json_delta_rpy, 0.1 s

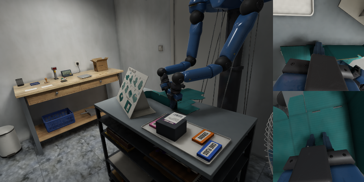R 439 -87 20, -5 52 -85, 99 11 0, 29. L 547 64 26, 0 -28 -96, 11 -95 28, 0. Base. Camera 1144 865 500, -37 -87 -33, -90 42 -9

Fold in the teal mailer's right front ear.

{"right": {"grip": 0.32}, "left": {"position": {"x": -11.8, "y": -8.1, "z": 0.4}, "rotation": {"roll": -0.6, "pitch": -2.2, "yaw": 0.0}}}
